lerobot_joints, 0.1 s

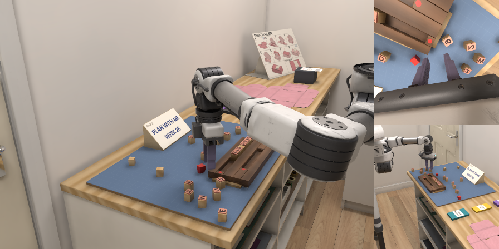R joints -82 95 81 123 81 95 101, 617 136 75, 0 0 -100, -61 79 0, 31. Torso joints 585. Base. Camera 286 883 498, 44 -82 -36, -89 -46 -2
{"j1.pos": -81.6, "j2.pos": 95.2, "j3.pos": 81.0, "j4.pos": 122.5, "j5.pos": 80.6, "j6.pos": 94.7, "j7.pos": 100.6, "grip.pos": 28, "t1.pos": 584.9, "forward.pos": 0.0, "left.pos": 0.0, "turn_left.pos": 0.0}

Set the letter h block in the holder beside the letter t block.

{"j1.pos": -84.8, "j2.pos": 93.4, "j3.pos": 80.8, "j4.pos": 117.3, "j5.pos": 82.8, "j6.pos": 96.5, "j7.pos": 129.5, "grip.pos": 28, "t1.pos": 584.9, "forward.pos": 0.0, "left.pos": 0.0, "turn_left.pos": 0.0}
